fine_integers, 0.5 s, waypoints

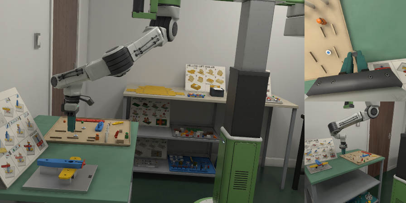R 721 82 84, 0 0 -100, -3 100 0, 16. Base. Camera 383 1546 528, -2 -98 -20, -100 0 7
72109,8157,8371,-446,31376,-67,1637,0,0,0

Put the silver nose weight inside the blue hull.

67706,27489,9927,-163,31371,28,0,-8,0,3
